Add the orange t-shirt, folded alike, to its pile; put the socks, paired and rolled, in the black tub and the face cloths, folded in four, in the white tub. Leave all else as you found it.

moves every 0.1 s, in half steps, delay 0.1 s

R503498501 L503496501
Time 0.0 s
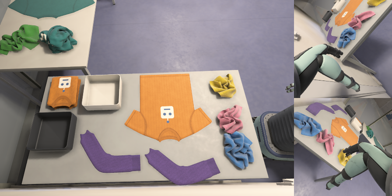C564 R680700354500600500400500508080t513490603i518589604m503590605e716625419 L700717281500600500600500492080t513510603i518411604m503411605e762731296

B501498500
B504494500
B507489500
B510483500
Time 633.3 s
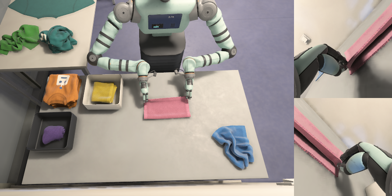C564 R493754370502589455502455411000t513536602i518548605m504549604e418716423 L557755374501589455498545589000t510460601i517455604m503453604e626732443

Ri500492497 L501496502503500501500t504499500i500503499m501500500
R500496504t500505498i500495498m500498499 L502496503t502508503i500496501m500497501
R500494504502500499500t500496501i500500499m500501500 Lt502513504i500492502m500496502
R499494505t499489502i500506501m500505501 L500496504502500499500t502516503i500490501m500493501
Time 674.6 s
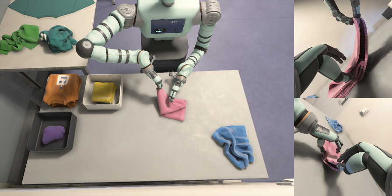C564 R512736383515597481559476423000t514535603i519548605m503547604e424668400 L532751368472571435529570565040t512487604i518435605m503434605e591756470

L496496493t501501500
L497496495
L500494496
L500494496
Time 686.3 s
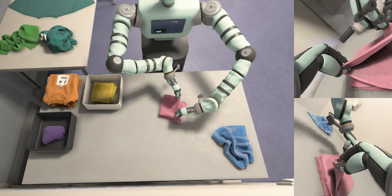C564 R539742370513593467534464413000t513536603i519548605m503547604e458682387 L538747341456589491587545518001t514468604i519454605m503456604e618682396

R511512496495510499500 L501502502498506501500
R514516497494510497500 L501504502498508501500
R514514497494510497500 L501504502500506500500
R514512497495510499500e529522502 L499504503501506502500
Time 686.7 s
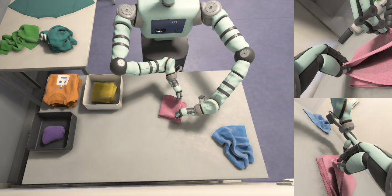C564 R542745369512592462527460412000t513536603i519548605m503547604e463688387 L539748341455589493588546514001t514468604i519454605m503456604e616683396

R513512499495510499500e529520502 L501504502499506503500
R512514500492510498500e525526504 L502504503499506503500
R511514499489510497500 L501504502499504503500
R511512499489510497500 L501504502499504503500
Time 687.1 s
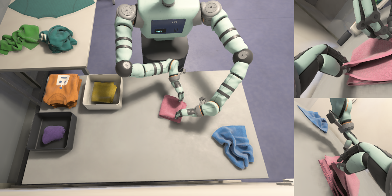C564 R545749368510589456520455413000t513536603i519548605m503547604e469694388 L539750341452588494587548510001t514468604i519454605m503456604e615686395

R509512499492508498500 L501504502500502504500
R510512501492508498500 L500504504499502505500
R508512502492508498500e514538513 L499504503499504505500
R504506502495506499500
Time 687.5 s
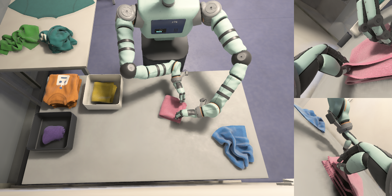C564 R547751367508587451514450415000t513536603i519548605m503547604e472699390 L539751341449586495586551509001t514468604i519454606m503456604e615688396

Rt501511496 L499498503
hold
hold
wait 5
L495494503t500486495i498510496
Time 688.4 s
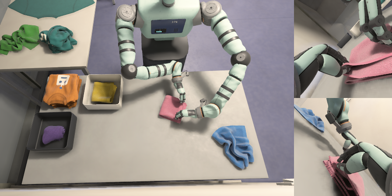C564 R547752367508586449512449415000t513536603i519548605m503547604e473702391 L539752341449586495585552508001t514468604i519454606m503456604e614689396

L490492503499500503500t499493498i499505498m500499500
L490492503t499502500i499497499m500494501
L493494504499500503500t499503501i500497500
L495494503499500503500t499509500i500492499m501490501
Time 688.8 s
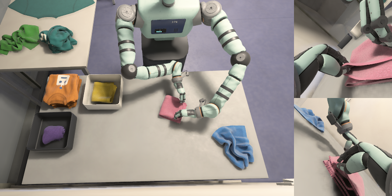C564 R547752367508586449512449415000t513536603i519548605m503547604e473702391 L538751341447585495585553508003t514469604i518452605m503453604e614689396

L496494505500500504500t499506501i500495500m500496501
L498494504t499508500i500492500m500493500
L499494503498500504500t500502500i500498500m500498500
L503494501499500505500t500504500i500496500m500495500
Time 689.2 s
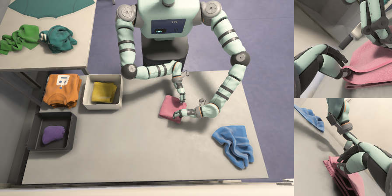C564 R547752367508586449512449415000t513536603i519548605m503547604e473702391 L538750341445583495583555508018t513476605i518445605m503445605e614690396

L507494500501500506500t500502500i500498500m500498500
L511496499499500505500t500503500i500497500m500497500
L514496497499500505500
L516494496499500505500
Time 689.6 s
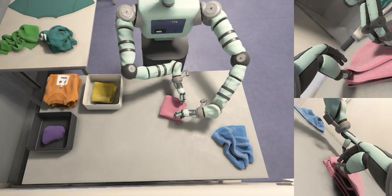C564 R547752367508586449512449415000t513536603i519548605m503547604e473702391 L540750340441581495580559507025t513479604i518442605m503442605e616692397

L516494496499500505500
L516494496501498502500
L518494495
L517494493501496497500
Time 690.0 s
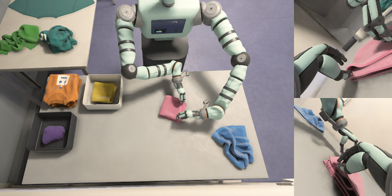C564 R547752367508586449512449415000t513536603i519548605m503547604e473702391 L543749339439579494579561508026t512480604i518441605m503441605e616693397

L518492492500496496500
R498496501t501507497i499492497m500498499 L520490495
R500494500497500499500t500498500i499498499m500502500 L522490499500496496500
R499494498t500492501i499502500m500504501 L523488503502488492500
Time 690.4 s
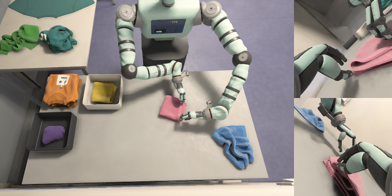C564 R547752367508585449512448415000t513536603i519549605m503548604e473702391 L549748337442581492580559510026t512480604i518441605m503441605e619691398

R499492498497500499500t500491501i499503500m500504501 L523484508503482489500t500501500
R500490496t500488501i499506500m500506501 L524476509502480487500
R500490496497500499500t500494501i500504501m500503501 L526470513504480486500i500499500m500499500
R499492498t500494500i500506500m500505500 L527470515505480488500
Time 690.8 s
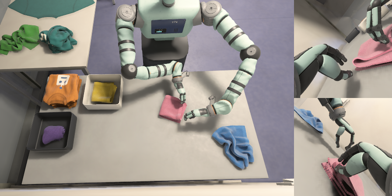C564 R548751366508585447512447416016t513525604i517553605m503553605e473702391 L555744338451586486583551524026t512480604i518441605m503441605e628682402

R500492500497500499500t500497500i500503500 L526468517505480488500
R499494503t500497500i500504500m500504500 L526468517504480486500
R500494507e498510504 L526470517504482486500
R500494512t500498500m500502500 L526470517506480490500
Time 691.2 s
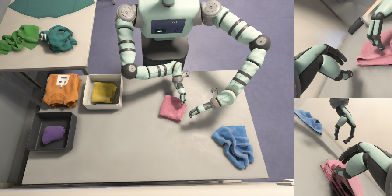C564 R548750366508584446512446417023t513522604i518557605m503557605e473703391 L562738341462591482582542538027t512481604i518440605m503440605e634672407

R502496515t500497500i500502500m500503500 L524470518505478493500
R500494516i500502500m500502500 L524472518506478494500
R498492517t500497500i500502500m500502500 L524472518506478494500
R497490518505502501500 L524472521504478495500
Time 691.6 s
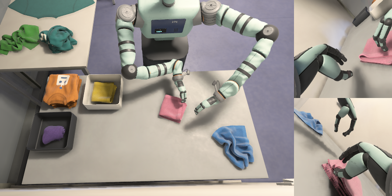C564 R548749369508584446512446417028t512519604i518560605m503560605e472705392 L568733345470593480576536554027t512481604i518440605m503440605e639662413

R498486520513504502500i500502500m500502500 L525472523504478495500
R496480521517504502500 L525472523506476494500
R490476519517504502500t500498500i500502500m500502500 L523470524506476494500
R488474516515504503500e494494497 L524470526506478494500
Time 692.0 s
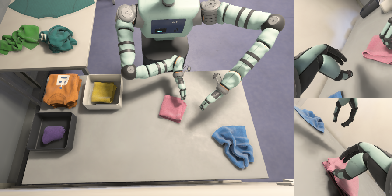C564 R547746373505590456510456411031t512518604i518561605m503562605e471707392 L574727349477595479566532568027t512481604i518440605m503440605e641653420

R488472511515506503500e495492496 L525472527506478494500
R490470506517506502500 L525472527506478494500
R489470501519506501500 L525470527504478495500
R486468499517506502500 L523470528504476495500
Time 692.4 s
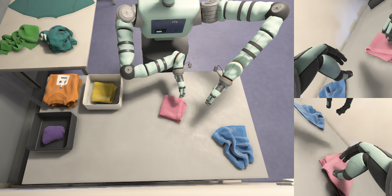C564 R545740375503595468507468405033t512516604i518562605m503562605e470705392 L580722355484596479555527579027t512481604i518440605m503440605e642643427

R484466496517506502500 L521470529506476494500
R483464494519506501500 L522470531506478494500e499468531
R483466494516506500500 L521472529506480494500e510488533
R488476495509504499500 L512482521504486495500
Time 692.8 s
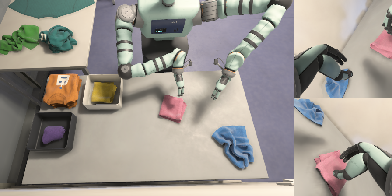C564 R542734374501598481503481402033t512516604i518562605m503562605e467702390 L586716361490598480541522589027t512481604i518440605m503440605e643638435

hold
hold
hold
hold
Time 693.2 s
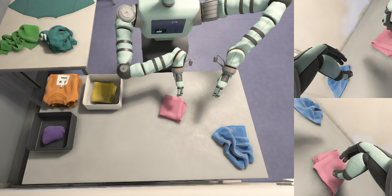C564 R541733373501598483502483402033t512516604i518562605m503562605e467701390 L586715362492598481539521590027t512481604i518440605m503440605e643637436

hold
R498498504
R496498505
hold
hold
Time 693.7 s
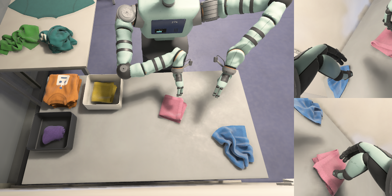C564 R541733374501598483502483402033t512516604i518562605m503562605e467701390 L586715362492598481539521590027t512481604i518440605m503440605e643637436

hold
R492508491503500501500
R484518479507500500500
R480522477507500500500
R483522478507500500500
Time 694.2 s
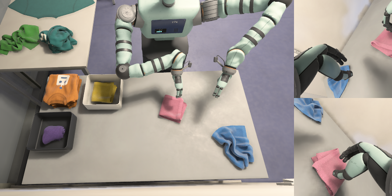C564 R539736370500599486502486401033t512516604i518562605m503562605e463703391 L586715362492598481539521590027t512481604i518440605m503440605e643637436

R484522479507500500500
R485522481509500499500
R488522484509500499500
R491520484506500499500
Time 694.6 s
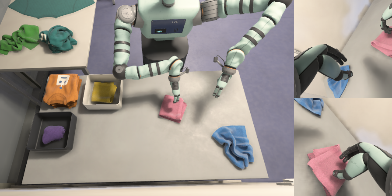C564 R536742366500600492502492400033t512516604i518562605m503562605e460705392 L586715362492598481539521590027t512481604i518440605m503440605e643637436

R493520488504500500500
R494522490504500500500
R494522490504500500500
R495522491504500500500
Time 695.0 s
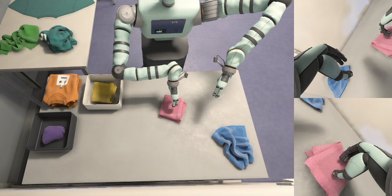C564 R535747363500600497502497400033t512516604i518562605m503562605e459707393 L586715362492598481539521590027t512481604i518440605m503440605e643637436

R496520493504500500500
R496516498504500500500e499500503
R497514499
R498512501
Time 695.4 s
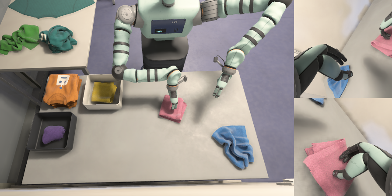C564 R534752361500600500502500400033t512516604i518562605m503562605e459708393 L586715362492598481539521590027t512481604i518440605m503440605e643637436

R499512503
R499508503
hold
hold
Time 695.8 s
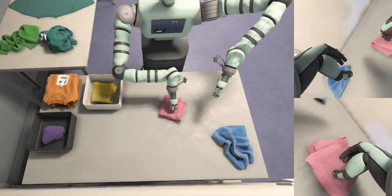C564 R534755361500600500502500400033t512516604i518562605m503562605e459709394 L586715362492598481539521590027t512481604i518440605m503440605e643637435

R498498504500494500500t501500501
R498500504500488500500
R498500504500484500500
R497498506500484500500
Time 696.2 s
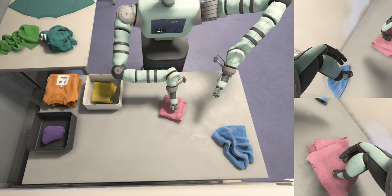C564 R534755361500600500508500400033t513517605i518562605m503562605e457709394 L586715362492598481539521590027t512481604i518440605m503440605e643637435

R498498508500486500500
R498498508500486500500
R496498509500484500500
R495500512500484500500t499498500
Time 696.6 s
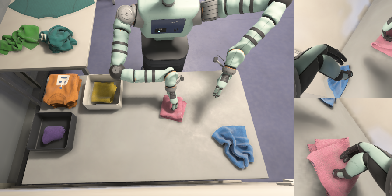C564 R534755363499600500520500402033t513517605i518563605m503562605e454708394 L586715362492598481539521590027t512481604i518440605m503440605e643637435

R496500514500484500500
R496498514502484499500m501501500
R496498514502486499500
R495498515499486498500t499498499
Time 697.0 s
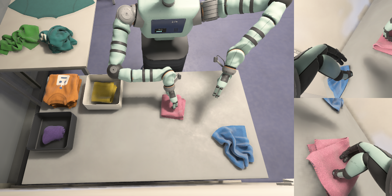C564 R534755365500600500531500405033t513516605i518563605m504563605e451708395 L586715362492598481539521590027t512481604i518440605m503440605e643637435

R496498516500484500500
R497498518500486500500
R495498512500492500500i501499500
Rm499500501
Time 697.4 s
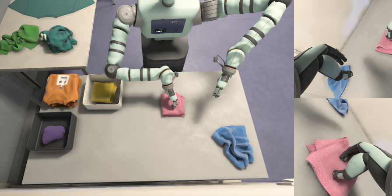C564 R533755368500600499540500409034t512516604i518563605m504563605e448708395 L586715362492598481539521590027t512481604i518440605m503440605e643637435

Rt500499501m499499501
hold
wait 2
Rt501500500i499500499 B499500500
Rm500500499 B497500500
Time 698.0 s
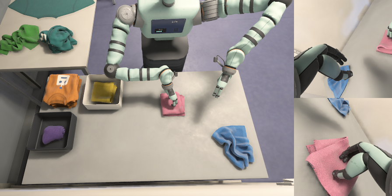C564 R533755368500600500541500409034t512516605i518562605m503562606e448707395 L586715362492598481539521590027t512481604i518440605m503440605e643637436

B496500500
B495500500
B495500500
Rt500499500i500499501 B494500500
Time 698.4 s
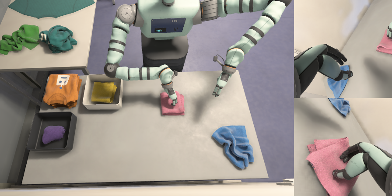C564 R533755370500600500541500409033t513516604i517562605m503562605e448707397 L586715364492598481539521590027t512481604i518440605m503440605e643637437

B493500500
B492500500
R499498503 B492500500
Rm500501500 B491500501
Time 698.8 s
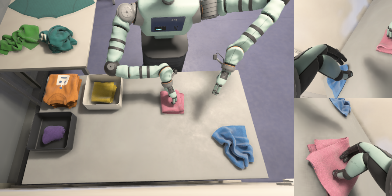C564 R533755373500600500541500409033t513516604i517562606m503562605e448707401 L586715367492598481539521590027t512481604i518440605m503440605e643637441

B490500501
B490500500
Ri501500500m500500501 B490500500
B490500500
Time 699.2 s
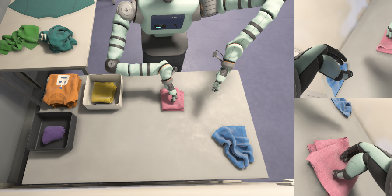C564 R533755377500600500541500409033t513516604i517562606m503563605e448707405 L586715371492598481539521590027t512481604i518440605m503440605e643637446

B489500500
B489500500
B490500500
Rt500499501 B490500500
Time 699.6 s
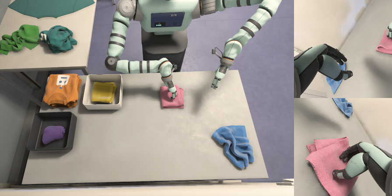C564 R533755382500600500541500409033t513516604i518562606m503563606e448707410 L586715376492598481539521590027t512481604i518440605m503440605e643637450

B490500500
B490500500
Rt500499500i499500499 B491500500
B491500501
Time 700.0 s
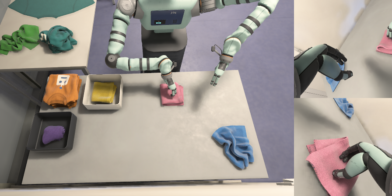C564 R533755386500600500541500409033t513517605i518562606m503563606e448707414 L586715380492598481539521590027t512481604i518440605m503440605e643637454

Rm500500499 B492500501
B493500500
B493500500
B494500500
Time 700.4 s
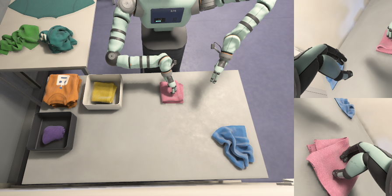C564 R533755390500600500541500409033t512516605i517563605m503563605e448707417 L586715384492598481539521590027t512481604i518440605m503440605e643637458

Ri500499501 B495500500
B496500500
Ri501499501 B497500500
Rm501499501
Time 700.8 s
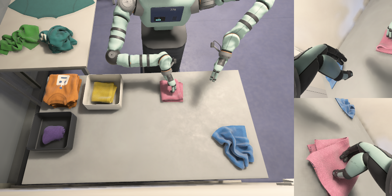C564 R533755392500600500541500409033t512516605i517562605m503563605e448707419 L586715386492598481539521590027t512481604i518440605m503440605e643637459

hold
B499500500
Rt501498499
Ri500500499 B498500500
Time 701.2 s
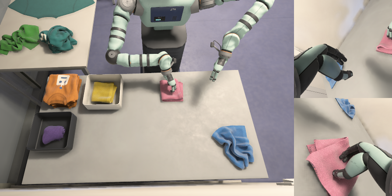C564 R533755392500600500541500409033t513516605i518562606m504562606e448707419 L586715386492598481539521590027t512481604i518440605m503440605e643637460

Rm499500500 B497500500
Rt500499500 B495500500
B494500500
B494500500
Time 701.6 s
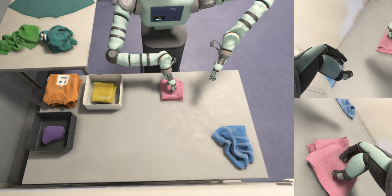C564 R533755393500600500541500409034t513516604i518562605m504562606e448707421 L586715388492598481539521590027t512481604i518440605m503440605e643637461

Rm500501500 B493500500
Rt500500501 B492500500
Ri499500501 B492500500
B491500500
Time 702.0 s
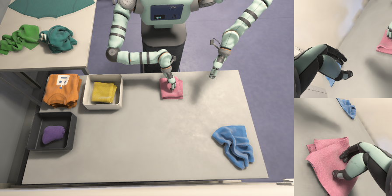C564 R533755397500600500541500409034t513516604i518562605m503562605e448707425 L586715391492598481539521590027t512481604i518440605m503440605e643637465

B490500500
B490500501
B490500501
B490500500
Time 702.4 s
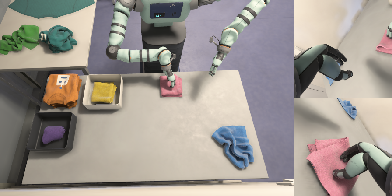C564 R533755401500600500541500409033t513517605i517563606m503563605e448707429 L586715396492598481539521590027t512481604i518440605m503440605e643637470

Ri500499499 B489500500
Ri501499499 B489500500
Rm500500499 B490500500
B490500500
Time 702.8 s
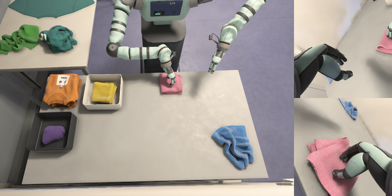C564 R533755406500600500541500409033t513517605i518562605m503563605e448707434 L586715400492598481539521590027t512481604i518440605m503440605e643637475

B490500500
B491500500
Rm500500501 B491500500
B492500500
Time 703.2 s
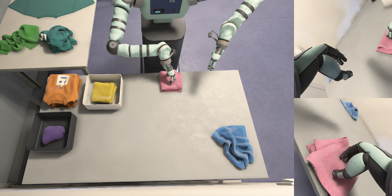C564 R533755410500600500541500409033t513517605i518562605m503563604e448707438 L586715405492598481539521590027t512481604i518440605m503440605e643637479

B493500500
B493500500
Rt500498499 B494500500
B496500501
